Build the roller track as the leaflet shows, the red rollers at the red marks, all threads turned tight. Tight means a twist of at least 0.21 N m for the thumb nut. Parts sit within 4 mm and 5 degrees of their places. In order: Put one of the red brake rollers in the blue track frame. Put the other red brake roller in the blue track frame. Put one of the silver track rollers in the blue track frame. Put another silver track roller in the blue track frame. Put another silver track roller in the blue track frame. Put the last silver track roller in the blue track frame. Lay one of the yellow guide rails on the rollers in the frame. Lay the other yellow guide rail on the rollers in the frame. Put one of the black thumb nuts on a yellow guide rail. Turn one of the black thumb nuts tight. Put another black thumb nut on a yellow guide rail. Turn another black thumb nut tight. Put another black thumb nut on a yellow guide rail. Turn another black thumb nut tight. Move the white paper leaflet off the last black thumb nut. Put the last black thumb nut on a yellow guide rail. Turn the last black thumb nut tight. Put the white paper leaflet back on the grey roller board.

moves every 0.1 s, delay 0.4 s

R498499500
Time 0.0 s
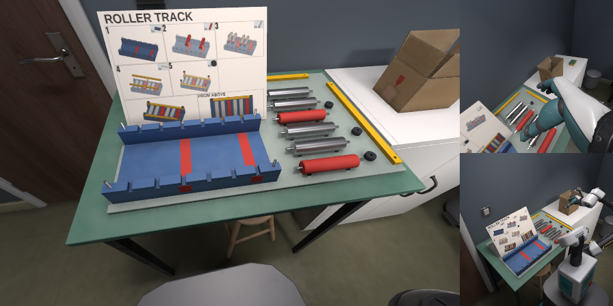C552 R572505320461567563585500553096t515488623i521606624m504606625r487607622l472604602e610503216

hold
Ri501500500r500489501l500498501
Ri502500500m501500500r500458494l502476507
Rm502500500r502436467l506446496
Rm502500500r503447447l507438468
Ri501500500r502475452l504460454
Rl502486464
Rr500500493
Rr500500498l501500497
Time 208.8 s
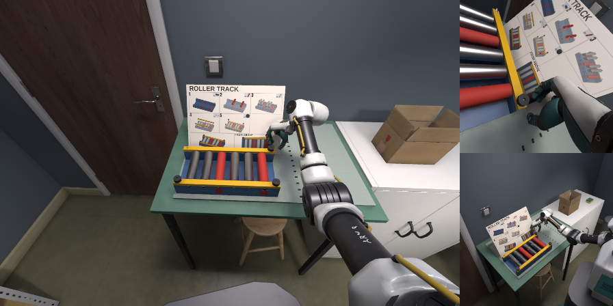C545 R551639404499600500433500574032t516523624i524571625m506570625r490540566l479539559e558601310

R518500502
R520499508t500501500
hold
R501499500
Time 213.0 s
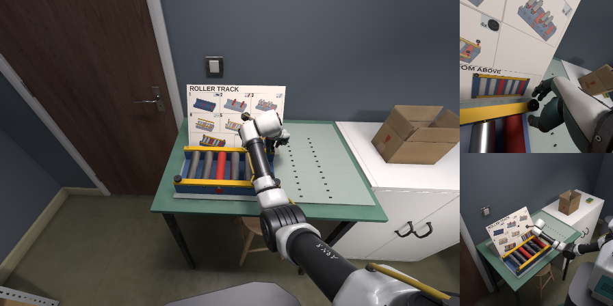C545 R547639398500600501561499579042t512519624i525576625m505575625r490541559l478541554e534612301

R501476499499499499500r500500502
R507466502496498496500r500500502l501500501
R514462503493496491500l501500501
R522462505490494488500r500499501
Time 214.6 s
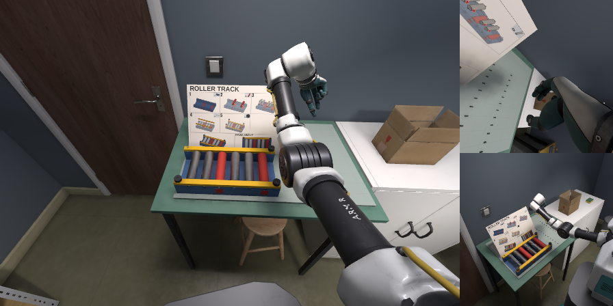C545 R579596403542586470541511591041t515519624i524575625m506575625r490540566l479540559e543580322

R505491498
R499498498
hold
hold
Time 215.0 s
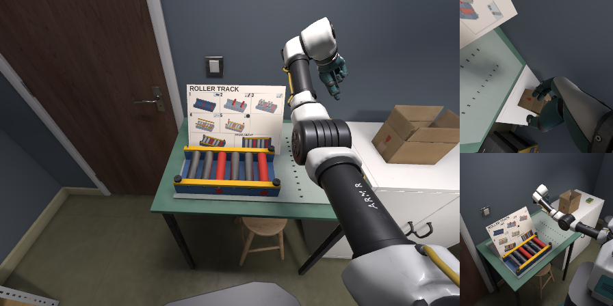C545 R594580404554577466532518593041t515519624i524575625m506575625r490540566l479540559e548567326

R499498498500500500500
hold
B504503504
B512508512
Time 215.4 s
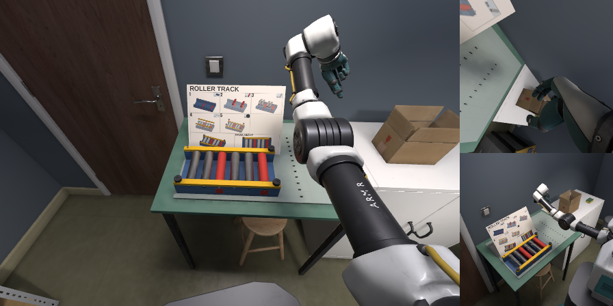C545 R595579404555577467532518593041t515519624i524575625m506575625r490540566l479540559e549566326

B521514521
B528519528
B534523535
B539526539
B541528542
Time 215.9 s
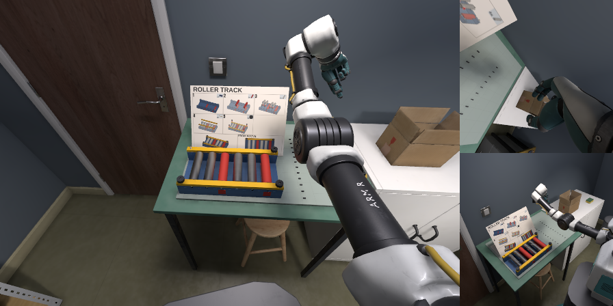C545 R594579404554577467532518593041t515519624i524575625m506575625r490540566l479540559e548566326

B541529542
B539528541
B536525537
B530520531
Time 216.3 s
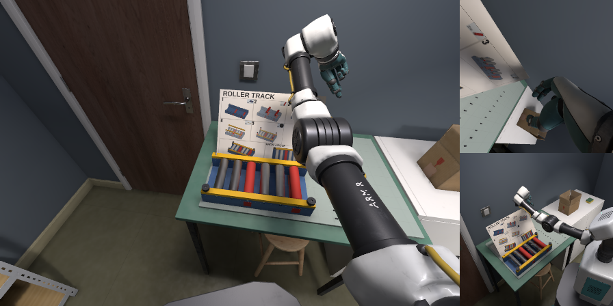C545 R594579404555577467532518593041t515519624i524575625m506575625r490540566l479540559e551566323

B524516525
B516511516
B507505508
hold
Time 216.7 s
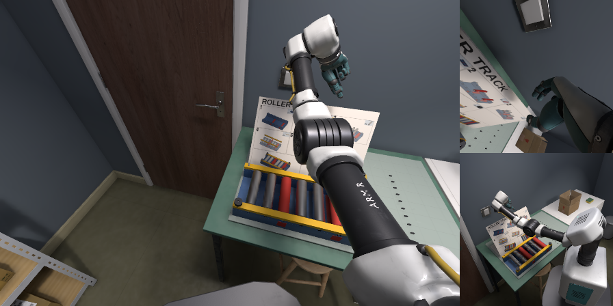C545 R595579403555577466532518593041t515519624i524575625m506575625r490540566l479540559e552566323

hold
hold
hold
R494499502
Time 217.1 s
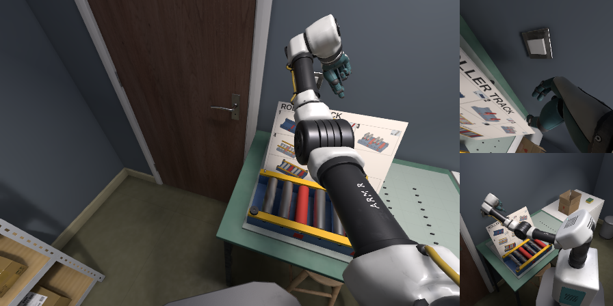C545 R596579403555577466532518593041t515519624i524575625m506575625r490540566l479540559e551567324

hold
hold
hold
hold
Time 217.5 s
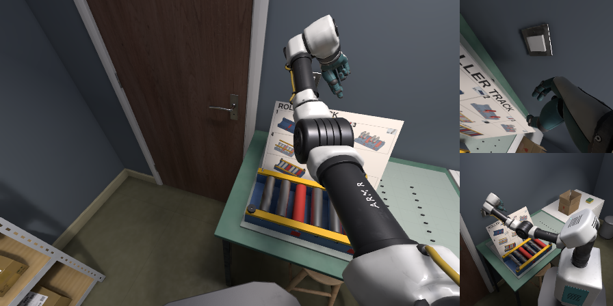C545 R595579404554577467532518593041t515519624i524575625m506575625r490540566l479540559e548566326

hold
R501508495498500498500t500505500i500495500m500495500
R504517492496500497500
R506522491496500499500
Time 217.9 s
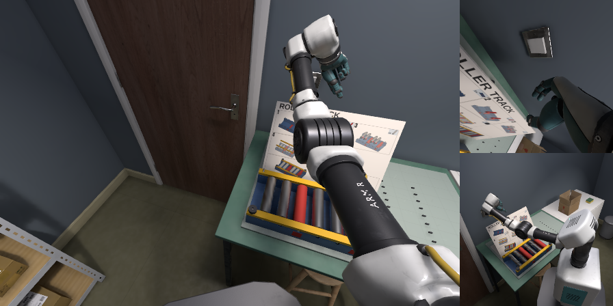C545 R595579404555577466532518593041t515519624i524575625m506575625r490540566l479540559e549566326

R507519492498500501500t500503500i499499500
R504511494t501510498i499496499m500496498r500500498l500500499
R501503496t500502500i500498500m500498500r501500500l500499500
Rt501507498i500495499m500495499r500500498l500500499
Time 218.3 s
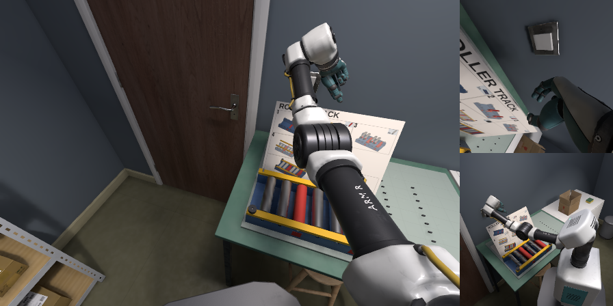C545 R596584402556574464532521592033t515523624i524571625m506571625r490540566l479540559e549569325

Rt500495501i500501501m500502501r500500501l500500501
hold
hold
R498505495r500500501
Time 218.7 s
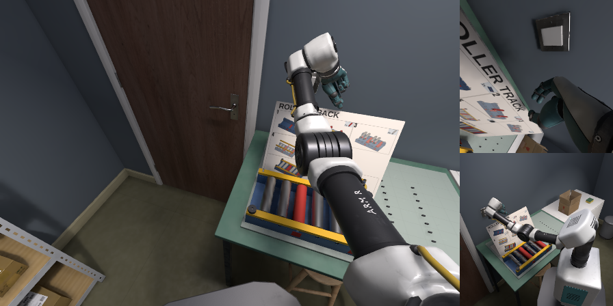C545 R598589401555575463532522592024t515529624i524568625m506568624r490540565l478539559e551574324

R496513491
R495518489
R495517490500501499500l501500500
R496517490
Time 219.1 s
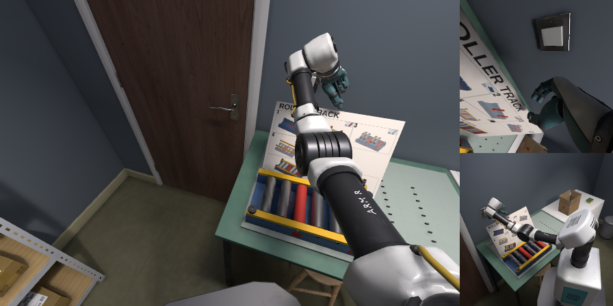C545 R598589401555575463532522592029t515525624i523569626m506569625r490540566l478539559e551574324

R496516491
R497509493
R498502496
hold
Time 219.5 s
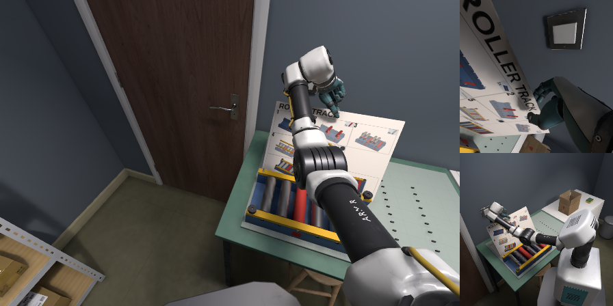C545 R596596397556574463533522592030t515525624i523569626m506569625r490540566l479539559e551582321

hold
hold
hold
Rt500505500i500494500m500496500
hold
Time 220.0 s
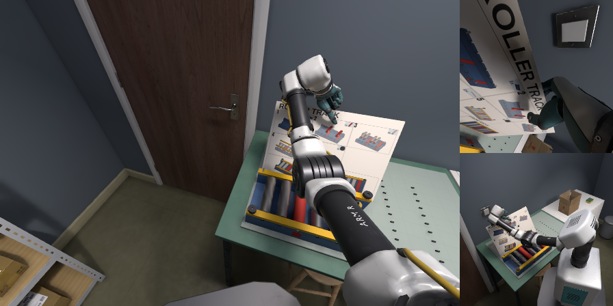C545 R596600395556574462533522592030t515525624i523569626m506569625r490540566l479539559e551587319

Ri500494500m500495500
Rt500504500i500494500m500495500
Rt500504500i500494500m500496500
Ri500494500m500495500
Rt500504500i500494499m500495500
Rt500504500i500494500m500495500
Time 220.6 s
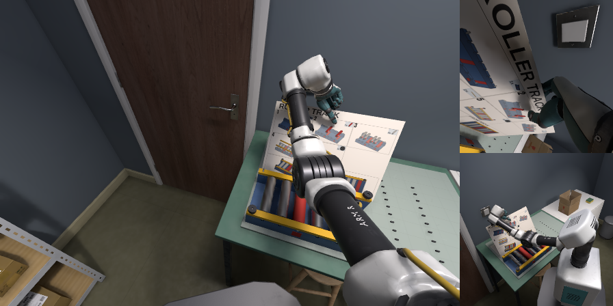C545 R596600396556574462533522592021t515529624i523563626m506566625r490540566l479539559e551587319

Rt499500500i500494500m500495500
Rm500495500
Rt500499500m500495500
Rm500495500
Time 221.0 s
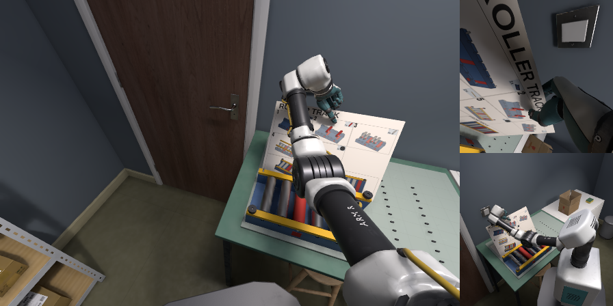C545 R596600396556574462533522592011t515532624i523556626m506560625r490540566l479539559e551587319

R498496496t501508499i499497499m500498499r500500499
R496494490500500499500t501517495i498493497m500495497r500500497l500500498
R494492486t502524491i497488495m499492494
R493490483i497488495m499490494r500500497l501500497
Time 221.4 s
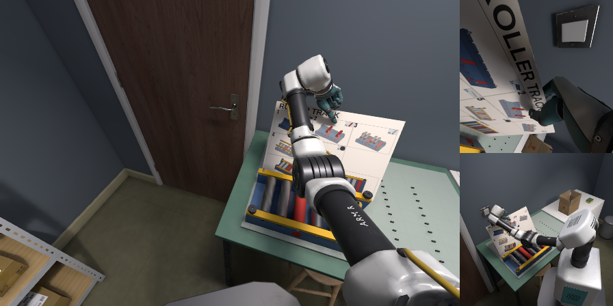C545 R596600396556574462533522592005t515532625i524551626m506554625r490540566l479539559e551587319

R493489482m499489494r500500497
R492489479i496488495r500500497l501501498
R491489477499499499500m500490495r500500497l500500498
R490489476t503521492i497487494r500500497l500500498
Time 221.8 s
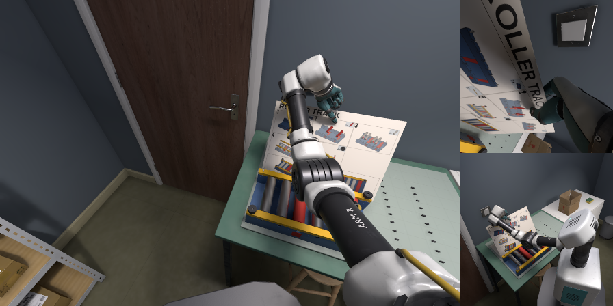C545 R595599393556574462533522592000t515537624i523549625m506553625r490540564l479539558e551590318

R492489479500499500500t503523490i498486493l500500498
R494487486500498500500i497486494r500501497l500501498
R498485495500497500500i494487494l500501498
R503483503l500501498
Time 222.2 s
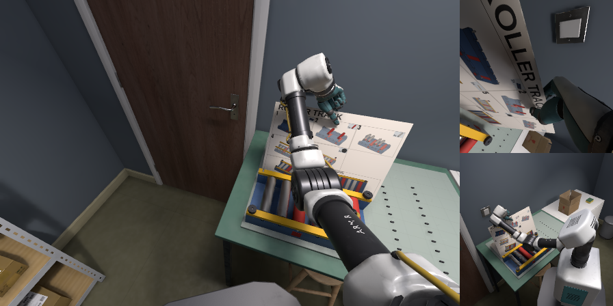C545 R592596385557573463532522592000t515537624i521549625m505551624r490540561l479540555e551595315

R512485503499499500500
R524490496499499500500t501526489m500493496r499501499l500501499
R533495489
R537497485
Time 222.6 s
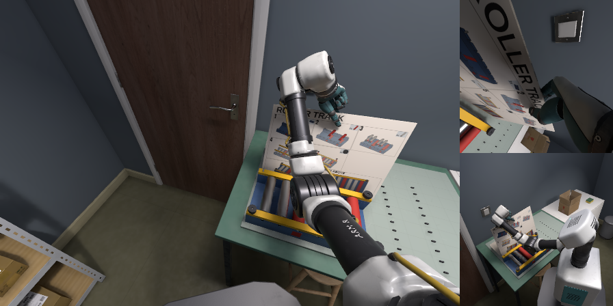C545 R590591380558573465529521593000t517536624i526547625m506550624r490541558l479541553e551598314

R537497485m499494497r500502499
R536497485
R535497486
R535497486
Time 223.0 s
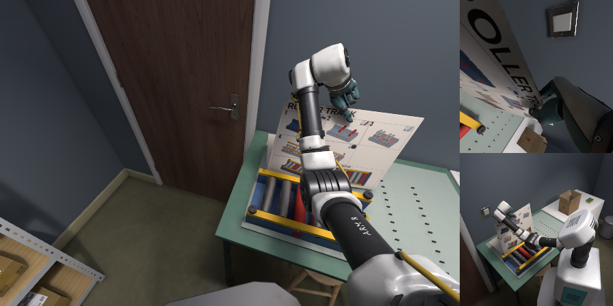C545 R599588379558573465528522593000t516535624i525546624m507549624r490541557l478542551e558595314

R536497486
R536497486
R537497486
R536497486t502527488m499495497
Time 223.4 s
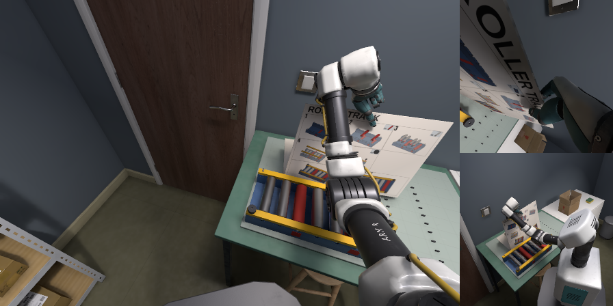C545 R614588373558573465528522593000t516535624i525546624m507549624r490543556l478542551e572596309

R535497485
R535497485
R532498485
R526500485
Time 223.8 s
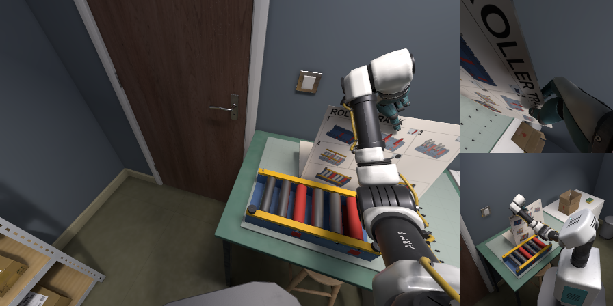C545 R629588368558573465528522593000t516535624i525546624m507549624r490543556l478542551e586594302

R515503486
R505504487
R497506490
R495508492
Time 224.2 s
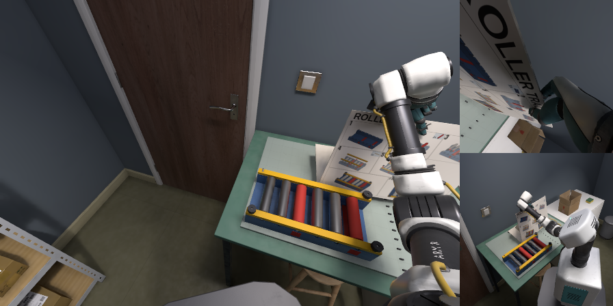C545 R644588363558573465529522593000t516535624i526546624m507549624r490543556l478542551e600590293

R499508499t503527488i493488494m499496498
R504506510
R505506518
R505507520
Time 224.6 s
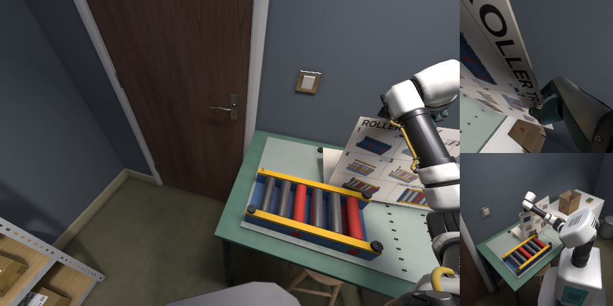C545 R648591358559573465528522593000t516535624i526546624m507549624r490543556l478542551e609587284

R506507519
R506507517
R506506514
R505505511
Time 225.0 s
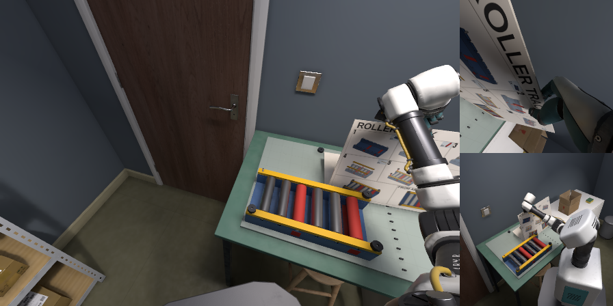C545 R649594362558573465529522593000t516535624i526546624m506549624r490543556l478542551e605589288

R504505509
R503505508
R503505508
R503506508i493487493
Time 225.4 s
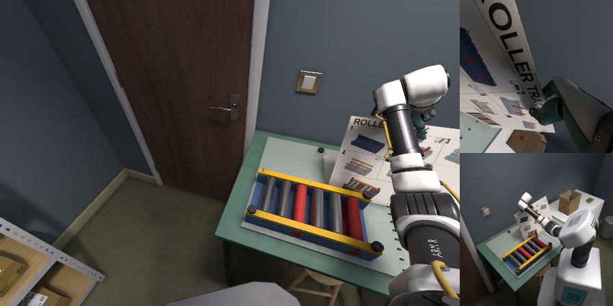C545 R651596368558573465529522593000t516535624i526546624m506550624r490543556l478542551e597590296

R502505506
R501503502
hold
Ri496486494m499492496
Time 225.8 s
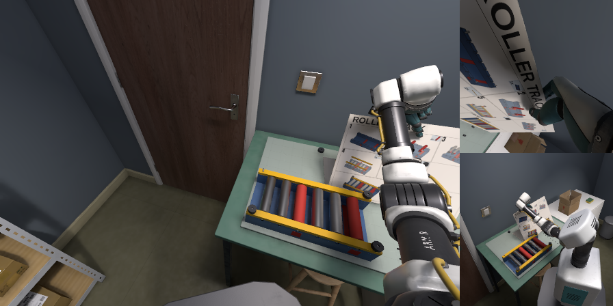C545 R654598373558573464529522593000t515535624i525546624m506550624r490543556l478542551e593588301

hold
Rt504519493i497489495m500494497
Rt502507498i500495498m500498499
Rt501499500i502501500m501501500
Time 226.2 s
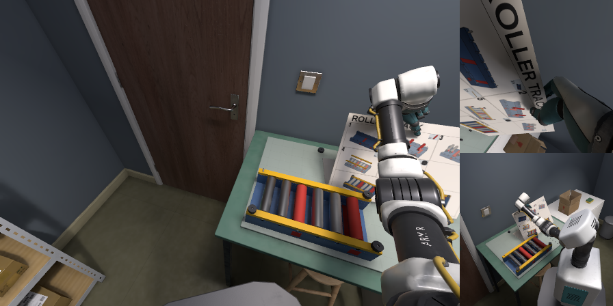C545 R654599376559573465528522593000t514537623i523547625m506552625r490543556l478542551e592587303

Rt501497500i502506501m500503500
Rt501495500i501508501m500505500
Rt501483500i501524501m500519500r500498504l501498502
Rt501481500i500517500m500517500r500499504l501497503
Rt501484500i500514499r500498507l500499504
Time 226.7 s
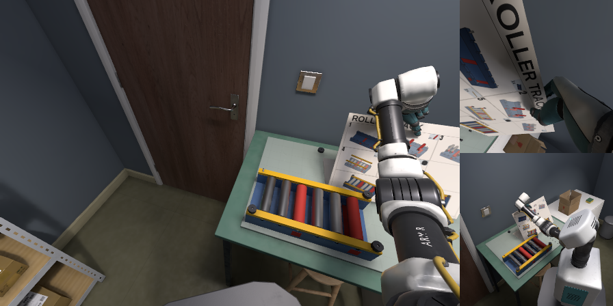C545 R654599376559573465528522593000t514536624i523548625m506552625r490543556l478542551e592587303

Rt501499500m500504500r500500504l500499503
Rt500505501r500500504
R499497499r500500502l500500502
R500492502r500500502l500500502
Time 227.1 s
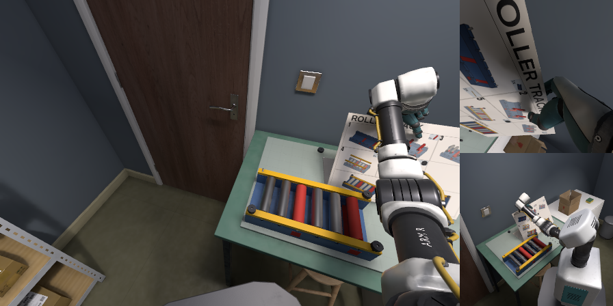C545 R654600375558573465528522593022t514526624i524563626m506563625r490542558l478541552e591588303

R501485504r500500502
R501480506l501500502
R501480507r500499501
R501481507r500499501l501500502
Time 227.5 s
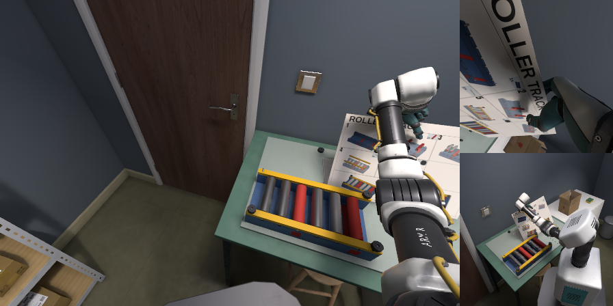C545 R654600375558573465528522593036t515521625i524571625m506571625r490541564l478539556e591588303

R501482505
R501488502
hold
R499498498
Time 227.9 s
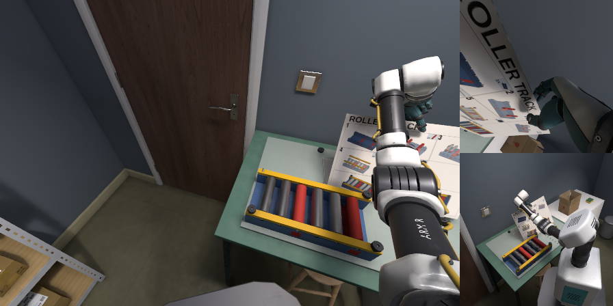C545 R655594378558573465528522593035t515522625i524571625m506571625r490541565l479539558e588582308

hold
hold
hold
hold
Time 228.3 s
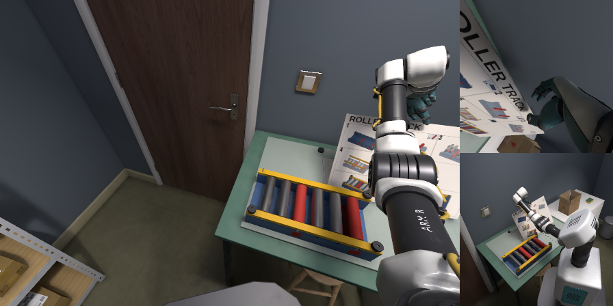C545 R656590380558573465528523593035t515522625i524571625m506571625r490540566l479539560e587577311

R498498499
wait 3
R496487496504501498500t500497499i500504500m500504500
R494477492507502497500
R490470480507505498500t500497500
R487469470505507501500
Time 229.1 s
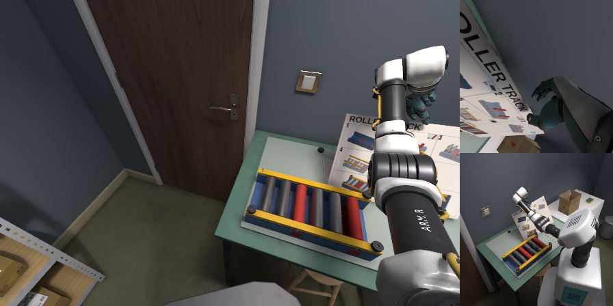C545 R656590380558573465528522593035t515522625i524571625m506571625r490540566l479539560e586577311

R485475469503507504500
R488485475501506505500
R492493485500504504500
R496497494500502502500
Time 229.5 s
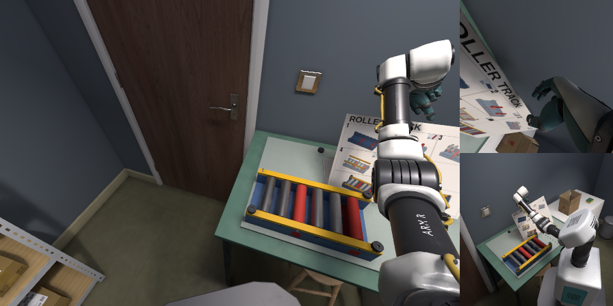C545 R654584379560574468530516594040t515520624i524575625m506575625r490540566l479539560e589580308

hold
hold
hold
B500500503
